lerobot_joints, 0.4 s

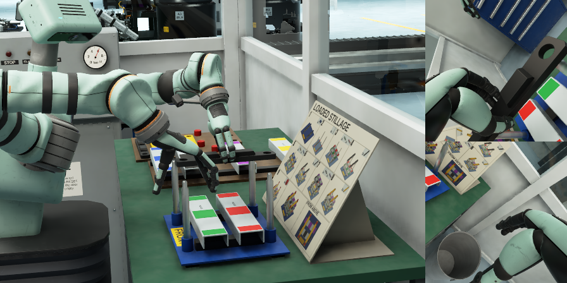R joints 77 147 -65 131 132 -55 22, 334 -446 245, -1 0 -100, 100 0 -1, 81, tips 13 -10 103, 18 89 104, 3 90 105. L joints 102 18 -56 85 104 -83 22, 458 -174 218, 17 1 -99, -6 100 0, 25, tips 13 -21 105, 18 -58 105, 3 -58 105. Torso joints 191. Base. Camera 197 -1641 648, 15 95 -26, 99 -17 -3
{"right_j1.pos": 77.4, "right_j2.pos": 147.0, "right_j3.pos": -65.5, "right_j4.pos": 131.0, "right_j5.pos": 132.1, "right_j6.pos": -54.7, "right_j7.pos": 21.7, "right_grip.pos": 100, "right_thumb_x.pos": 12.6, "right_thumb_y.pos": -10.4, "right_thumb_z.pos": 103.3, "right_index_x.pos": 17.8, "right_index_y.pos": 89.0, "right_index_z.pos": 104.3, "right_middle_x.pos": 3.4, "right_middle_y.pos": 89.6, "right_middle_z.pos": 105.3, "left_j1.pos": 101.6, "left_j2.pos": 18.5, "left_j3.pos": -55.7, "left_j4.pos": 85.1, "left_j5.pos": 104.2, "left_j6.pos": -83.3, "left_j7.pos": 21.8, "left_grip.pos": 31, "left_thumb_x.pos": 12.8, "left_thumb_y.pos": -20.8, "left_thumb_z.pos": 104.6, "left_index_x.pos": 17.8, "left_index_y.pos": -58.3, "left_index_z.pos": 105.1, "left_middle_x.pos": 3.2, "left_middle_y.pos": -58.2, "left_middle_z.pos": 105.1, "t1.pos": 191.1, "forward.pos": 0.0, "left.pos": 0.0, "turn_left.pos": 0.0}

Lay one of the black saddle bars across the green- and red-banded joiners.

{"right_j1.pos": 77.4, "right_j2.pos": 147.0, "right_j3.pos": -65.4, "right_j4.pos": 131.1, "right_j5.pos": 132.2, "right_j6.pos": -54.7, "right_j7.pos": 21.7, "right_grip.pos": 100, "right_thumb_x.pos": 12.6, "right_thumb_y.pos": -10.3, "right_thumb_z.pos": 103.3, "right_index_x.pos": 17.8, "right_index_y.pos": 89.0, "right_index_z.pos": 104.3, "right_middle_x.pos": 3.4, "right_middle_y.pos": 89.6, "right_middle_z.pos": 105.3, "left_j1.pos": 100.8, "left_j2.pos": 15.2, "left_j3.pos": -56.0, "left_j4.pos": 82.1, "left_j5.pos": 102.6, "left_j6.pos": -81.6, "left_j7.pos": 18.7, "left_grip.pos": 13, "left_thumb_x.pos": 13.8, "left_thumb_y.pos": -38.7, "left_thumb_z.pos": 99.6, "left_index_x.pos": 17.3, "left_index_y.pos": -48.7, "left_index_z.pos": 102.6, "left_middle_x.pos": 3.5, "left_middle_y.pos": -50.9, "left_middle_z.pos": 102.7, "t1.pos": 191.1, "forward.pos": 0.0, "left.pos": 0.1, "turn_left.pos": 0.0}
